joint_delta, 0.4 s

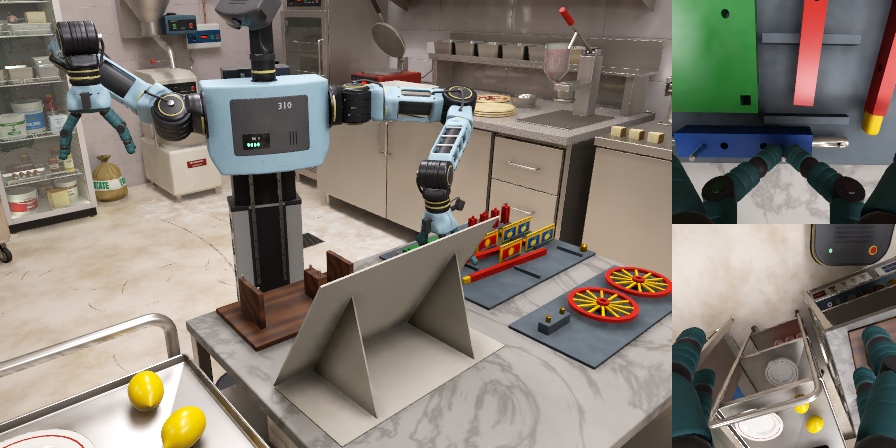R joints 44 132 -20 125 -48 97 104, 264 -394 365, 0 0 -100, 0 100 0, 112, tips 19 -66 131, 19 66 131, -19 66 131, -19 -66 131. L joints 88 78 -110 118 -105 78 65, 373 359 49, -5 13 -99, 92 38 0, 112, tips 19 92 115, 19 -93 114, -19 -8 130, -19 8 130. Torso joints 717. Base. Camera 1523 -227 645, -90 25 -37, 28 96 -2

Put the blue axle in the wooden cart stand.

R501500499500500500500500 L511509509510509518497500t500500500i500500500m500514493r500487493 B500500500
